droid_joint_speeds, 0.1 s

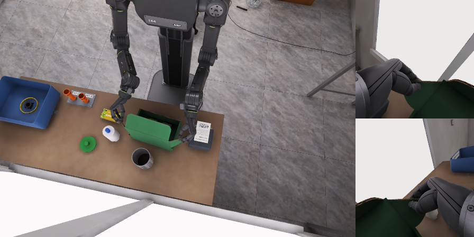R joints 3 13 -27 108 -37 -56 127, 553 -145 963, 79 39 -48, 44 -90 0, 0, tips 13 33 103, 19 42 105, 4 45 106, -10 51 102, -23 41 92. L joints 2 2 -6 103 -11 -37 86, 585 165 964, 70 -54 -47, -62 -79 0, 0, tips 12 -32 104, 16 -42 104, 3 -45 105, -10 -48 102, -23 -42 92. Torso joints 836. Base. Camera 815 193 1935, -32 -6 -94, -20 98 1

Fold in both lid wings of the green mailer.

[0.11, 0.11, -0.38, 0.01, -0.08, -0.31, 0.26, 1.00, 0.000, 0.000, 0.000, 0.000, 0.000, 0.000, 0.000, 0.000, 0.000, 0.000, 0.000, 0.000, 0.000, 0.000, 0.000, -0.11, 0.09, -0.28, 0.13, -0.30, -0.12, 0.40, 1.00, 0.000, 0.000, 0.000, 0.000, 0.000, 0.000, 0.000, 0.000, 0.000, 0.000, 0.000, 0.000, 0.000, 0.000, 0.000, 0.000, 0.000, 0.000, 0.00]
